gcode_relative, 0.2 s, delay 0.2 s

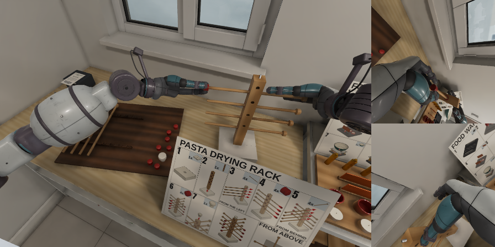R 733 -142 316, 43 82 -38, 68 -57 -46, 119, tips 21 -14 152, 30 130 153, 6 130 154. L 692 115 311, 13 -99 7, -71 -5 70, 23, tips 21 -37 153, 34 -80 155, 9 -80 155. Base. Head 17 48. Camera 190 22 685, 64 19 -74, 29 -96 0

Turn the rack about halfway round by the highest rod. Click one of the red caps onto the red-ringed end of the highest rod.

T2 G91 G1 X0.9 Y3.4 Z0.5 A1.7 B0.3 C-0.4 S22.7
